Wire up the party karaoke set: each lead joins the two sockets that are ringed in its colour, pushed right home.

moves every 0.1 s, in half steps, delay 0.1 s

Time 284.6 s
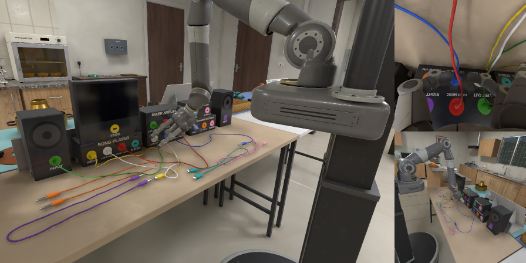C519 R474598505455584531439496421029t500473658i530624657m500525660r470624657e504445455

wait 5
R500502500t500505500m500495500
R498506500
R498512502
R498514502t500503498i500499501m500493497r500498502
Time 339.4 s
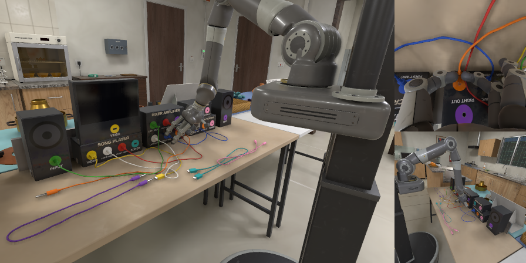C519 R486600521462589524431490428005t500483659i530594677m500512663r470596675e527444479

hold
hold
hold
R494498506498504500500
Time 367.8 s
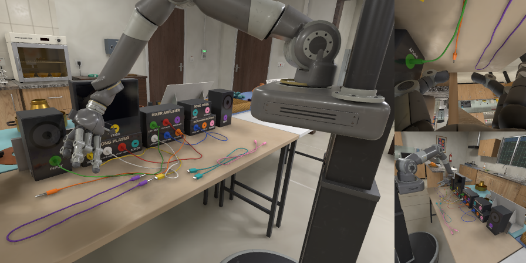C519 R397586408468582453575491434046t500464658i530624657m500534660r470625657e486459423

R470548466508486496500
R483532483504494500500
R494518496
R498508500500500500500
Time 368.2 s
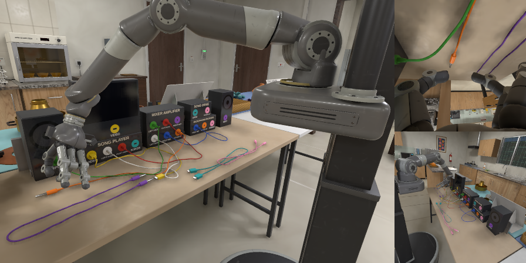C519 R390597400478586455582491444046t500464658i530624657m500534660r470625657e481475416

hold
hold
hold
hold
hold
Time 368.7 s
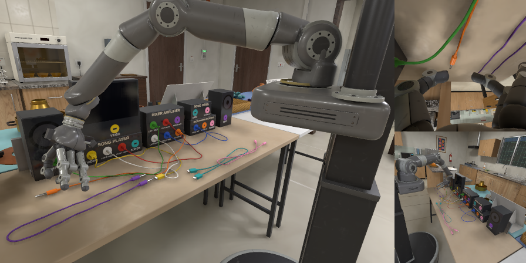C519 R390598400478586455582491444046t500464658i530624657m500534660r470625657e481477416

hold
R492512504502502506500t500506500m500493500
R484526509505504510500t500510500m500488500
R486540507t500507500
R492544502502502504500t500504500m500495500
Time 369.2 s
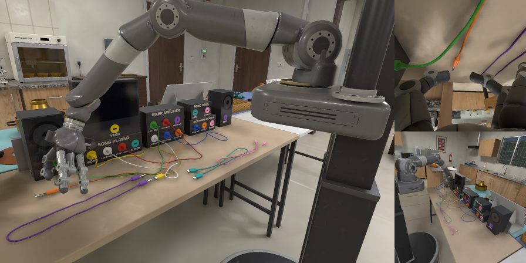C519 R388601401475586456582495443036t500469658i530624657m500528660r470625657e480478416

R498534502t500502500m500498500
R500518500t500502500
R500508500t500503500
Rt500501499i500499501m500496499r500499501
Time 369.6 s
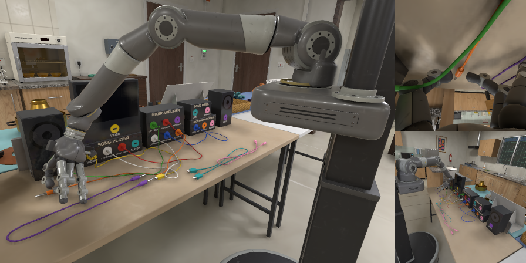C519 R387608402473586457581497442027t500473658i530624657m500523660r470625657e480484416

Rt500504497i500494505m500491496r500493506
Rt500505497i500493506m500490496
Rt500507497i500493506m500488495r500492506
Rt500508497i500492506m500490496r500492506
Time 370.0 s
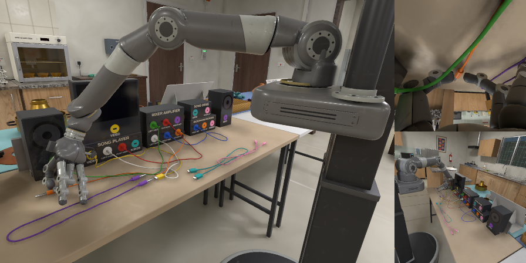C519 R387608401473586457581496442015t500476656i530623658m500515657r470620661e480485416

Rt500507498i500492506m500492497r500492506
Rt500506499i500492506m500495500r500492505
Rt500505500i500492506m500496501r500492505
Rt500505499m500496500r500492505
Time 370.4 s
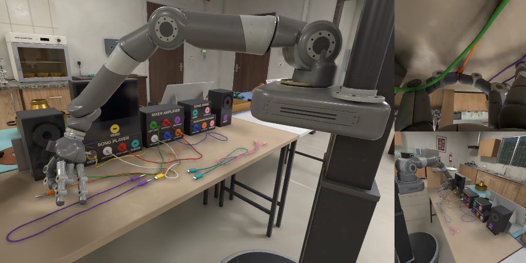C519 R387608401474586457581496442000t500484654i530621660m500505653r470610668e480485416

Rt500504500i500492506m500498501r500492505
Rt500502501m500501503r500497502
Rt500501501i500492506r500504497
Rr500508495
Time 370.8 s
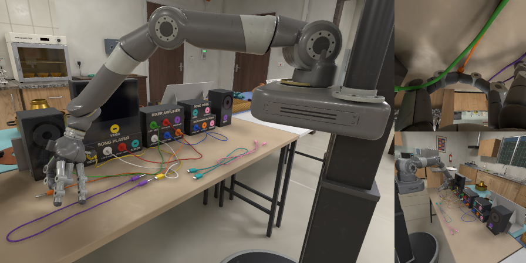C519 R387608402474586457581496442000t500485656i530619662m500505655r470602673e480485416

Rt500502500m500499502r500508495
Rt500503499i500493505m500498501r500504497
R498506500t500504499i500492505r500501499
R498500500i500492506m500497500r500499501
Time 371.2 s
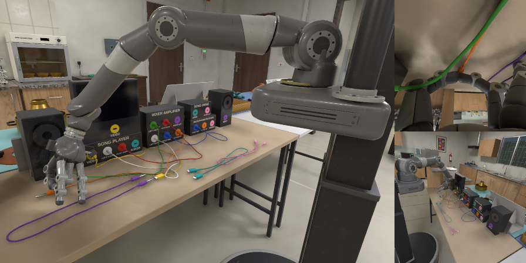C519 R387608402474586457581496442000t500485657i530617663m500505656r470610668e480485416

R498494500i500493505m500498500r500498501
R498482500m500498500r500499501
R500468500i500495503m500497499
R500456500t500504498i500497502m500496499
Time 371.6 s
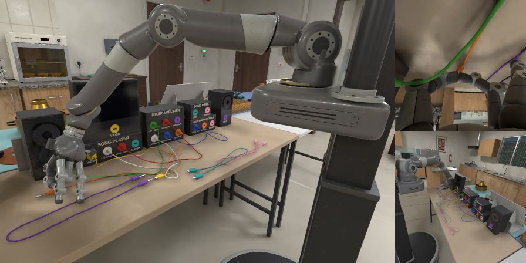C519 R387606402473586457581496442000t500486657i530612667m500505657r470608669e480482416

R500450500t500505498m500495498r500499500
R500460500i500498502m500494498r500498501
R502476502t500506497i500497502m500493497r500498501
R500490500t500505498i500493504m500495498r500493504
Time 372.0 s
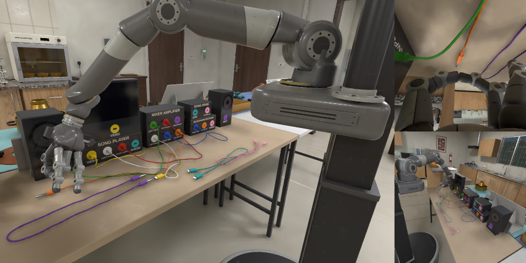C519 R387596402472586458581497442000t500487657i530609669m500505658r470607669e481474415

Rt500501500i500493504m500500501r500492505
R500500500t500501499i500497502r500497502
Rt500501499i500502498r500503498
R500502500502500498500t500500499i500505497m500501500r500506496
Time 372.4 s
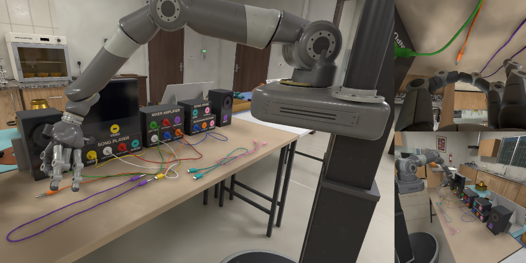C519 R387595402473586457581497442000t500486658i530602673m500506659r470601673e481473415

R500506500504500496500t500495500i500511493m500508501r500512493
R502510500508500492500t500489501i500517488m500515501r500515490
R504516500513498489500t500488500i500515489m500517501r500515489
R504520500513498487500i500511491r500511491
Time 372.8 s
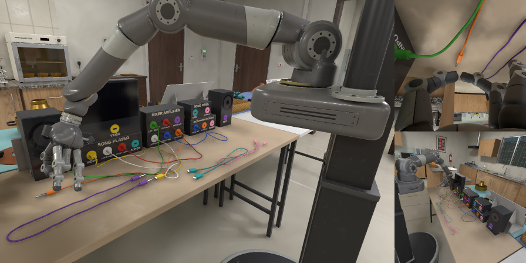C519 R387596402476589460581496442008t500482658i530613666m500513660r470613666e481475413

R502518500513498487500i500506495m500506500
R502514502509500489500
R500506500504500496500t500499500m500499500
Rm500499500
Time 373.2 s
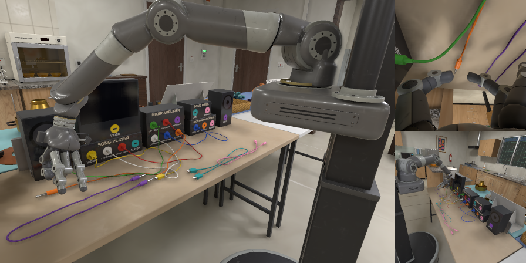C519 R388600402485594468581494442028t500474658i530624657m500525660r470624658e480481408

Rt500501500
Rt500501500
R500506500
R500518500
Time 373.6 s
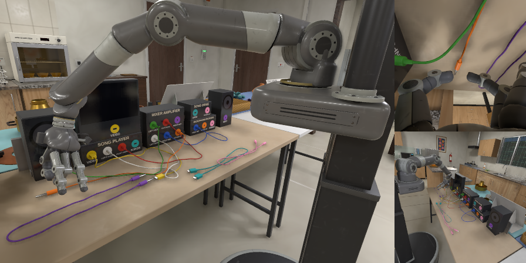C519 R388600402485594468582494442027t500474658i530625657m500524660r470624657e480482407

R502532500
R502544500
R500542500
R500528502
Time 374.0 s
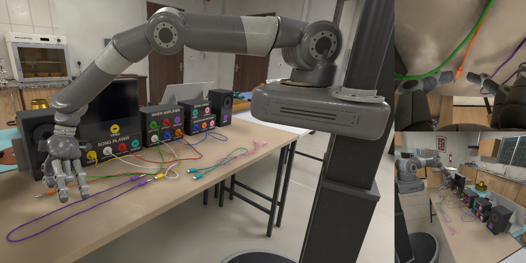C519 R388608402485594468582494443027t500474658i530625657m500524660r470624657e479487408

R500512500
R502508500
Rt500499501
R502506500
Rt500503502m500495500
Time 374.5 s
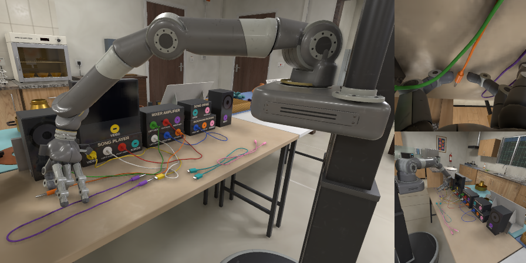C519 R388610402484594469582494442026t500475656i530625657m500524660r470624657e479490408

hold
R504506500500500498500t500503501m500495500
Rt500503501m500495500
R504506498m500495500
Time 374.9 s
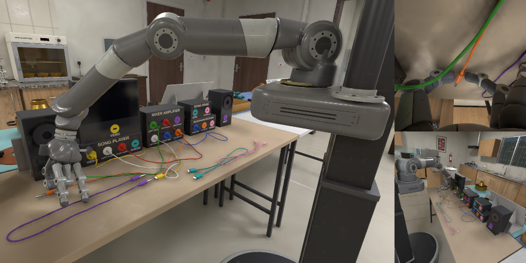C519 R388610402484594469582495442018t500478657i530625657m500519660r470624657e479490408

Rt500503501m500495500
Rt500503501m500495500
Rt500503501m500495500
Rt500501499i500499501m500496497
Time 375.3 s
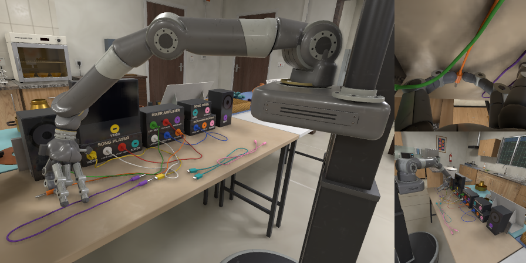C519 R388610402484594469582495442010t500480657i530625657m500514660r470624657e479490408

Rt500509494i500494505m500483489r500495504
Rt500517489i500493506m500473480r500493506
Rt500520488i500492506m500471478r500492506
Rt500521488i500492506m500469478r500492506
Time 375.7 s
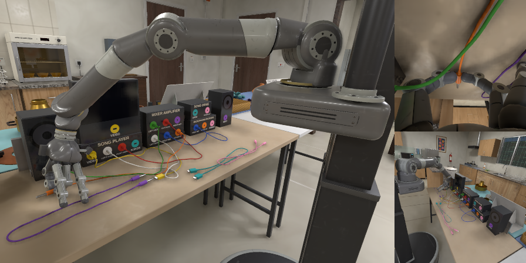C519 R388610402485594469582494442007t500481657i530622659m500511658r470620660e479491408

Rt500521487i500492506r500492506
Ri500492506r500492505
Rt500521486m500468476r500492505
Ri500492506r500492505
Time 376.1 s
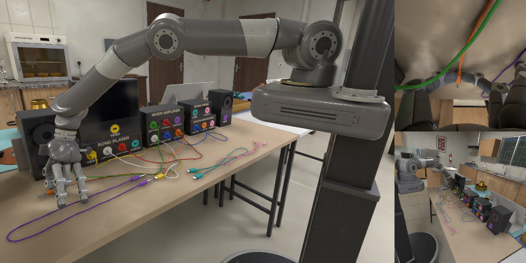C519 R388610402485594469581494442006t500482657i530619661m500511659r470611668e479491408

R500504500r500492505
R500496500r500492504
R500484500i500492506m500469476r500493504
R500470500i500492506r500494503
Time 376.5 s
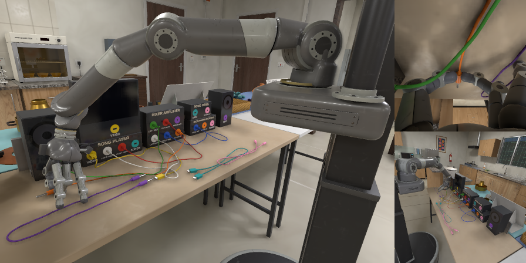C519 R388609402486594469581493442006t500482658i530616664m500511660r470599674e479491408

R500460498t500522486i500492505m500468476r500495502
R500452498t500519489i500492505m500472481r500495502
R500454500t500516491i500492505m500476485r500493503
R500466502t500512493i500492505m500481488r500494502
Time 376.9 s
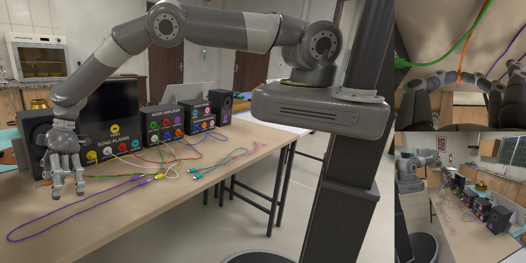C519 R388601402485594469581494442006t500482658i530607670m500511660r470594677e480483407

R500482502t500511493i500491504m500482489r500498501
R500494500r500502499
Ri500496502r500504498
Ri500497501r500504498
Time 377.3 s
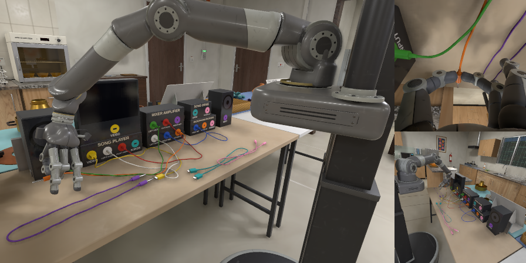C519 R388597402485594469581494442006t500482658i530596675m500511661r470590678e480479407

hold
R504494500
R510480499
R524464503500504502500
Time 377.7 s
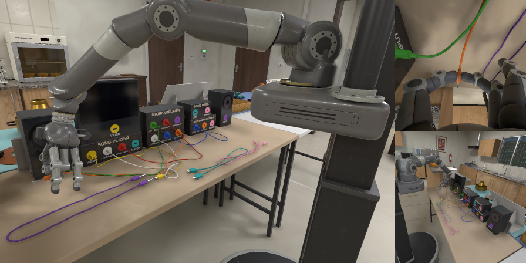C519 R388596402485594469582494442006t500482658i530593677m500511661r470593677e480478406

R547452509498510502500
R565444514496516502500
R580446525496520502500e541388512
R590452533494522502500t500514492i500502500m500479486r500501500
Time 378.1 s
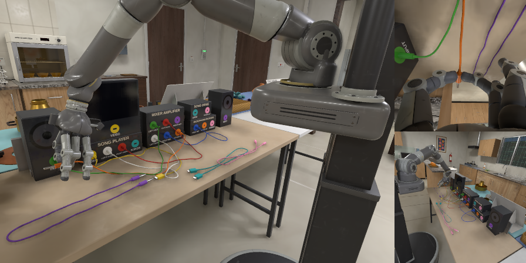C519 R400585404480593469576495435006t500482658i530593677m500511661r470593676e485460405

R594460541494524502500t500516491m500476484
R595466545496524502500t500518489m500473481
R593472549496524502500t500520487m500470478
R593476553496524502500t500522485m500467474
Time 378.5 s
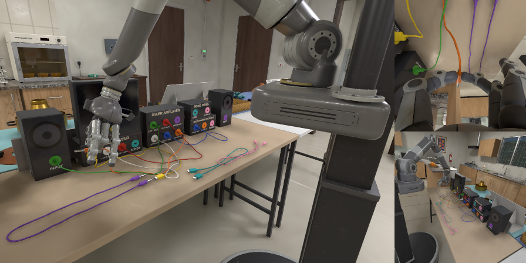C519 R420576414470591470562495422006t500482659i530595676m500511661r470595676e496438411

R591482557496524502500t500521486i500499500m500468475r500499500
R589484557496524502500t500518488i500498500m500472480r500498501
R590488559498522502500t500517489m500473481
R590490561498522502500t500514492i500496502m500478486r500496502
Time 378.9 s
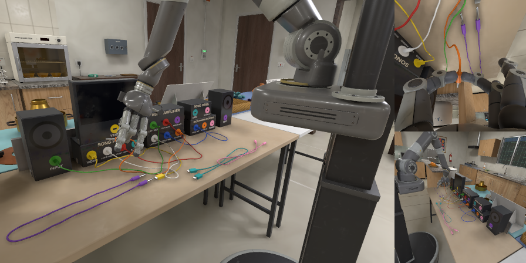C519 R440572426462589474547494412006t500482659i530593677m500511661r470593677e508425421

R588494563498524502500t500512493i500498501m500480488r500498501
R586496565500524502500i500499500r500500499
R584498565500524500500t500511493i500502499m500482489r500502499e529484520
R582500567500524500500e523488521
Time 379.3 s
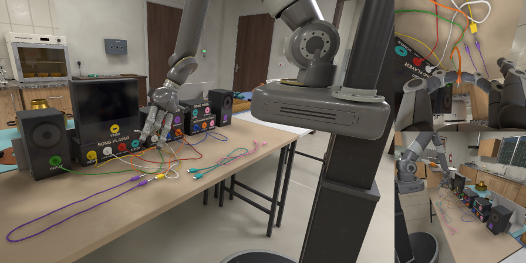C519 R459570441456588482530495405006t500482659i530591678m500511661r470591677e517418429

R582504569500524500500r500502499e520492527
R580506571500524500500e518496531
R578506572500524498500e516500533
R574508572500524498500e514502535
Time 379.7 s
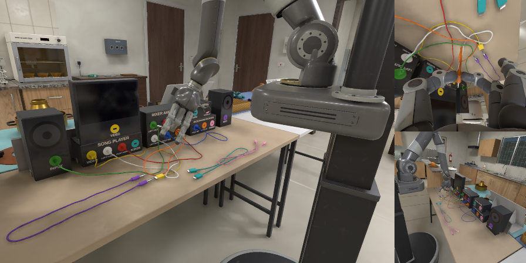C519 R475571455454588489513494401006t500482659i530593677m500511661r470593677e522416435

R574512574500524496500e510508537
R574514576500524496500
R573514578500524496500
R571516578502524496500
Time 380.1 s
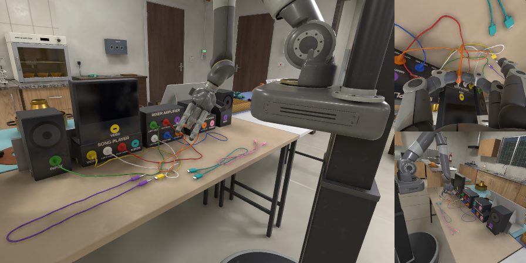C519 R492573472454589497495494400006t500482659i530593677m500511661r470594676e525418444

R567518580502524496500
R565522580500524494500
R563524583498524494500
R561526583498524492500
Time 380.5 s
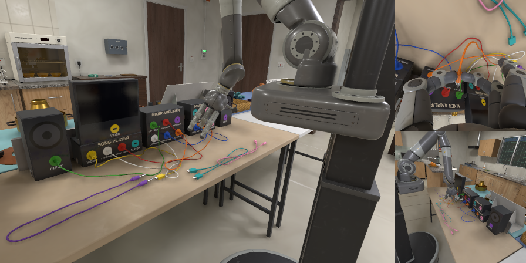C519 R509578492457590506474494404006t500482659i530593677m500511661r470594676e527422454

R557526585500524492500e501532544
R553528585500524492500t500513492i500502499m500481487r500501500e499536544
R551532587498524492500e501540546
R545534590498524494500t500515491m500477485
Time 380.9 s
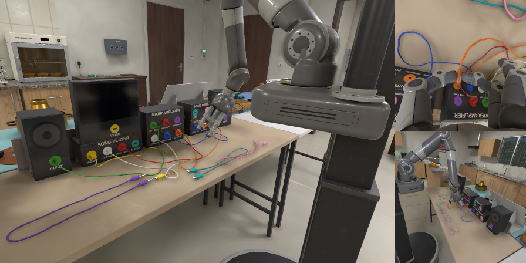C519 R521583509463592511459494409006t500482659i530593677m500511661r470594676e528429466

R539536592498524492500t500512493i500499500m500481488r500499501
R533538592498524492500t500515491i500499500m500477485r500499500
R523542593498524492500t500517489m500474482
R513542589496524492500t500519487i500501500m500471479
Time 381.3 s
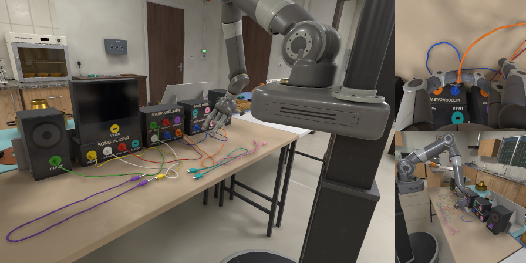C519 R531593532471595514440494420006t500482659i530593676m500511661r470594677e529440477

R500536574498518494500t500521486m500469476r500501500
R491526555500512498500t500523484m500466473
R486514535
R483506523
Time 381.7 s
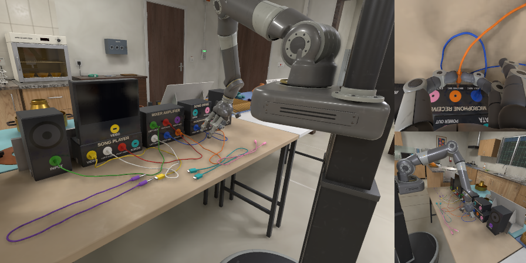C519 R530601547476596515431494428005t500482659i530595676m500511661r470595676e527452484

R485502515t500519487i500498501m500470478r500498501
R487498511t500516489i500493503m500474482r500494502
R492498508t500513492i500492503m500479487r500494502
R496500504t500511493i500497501m500482489r500497501
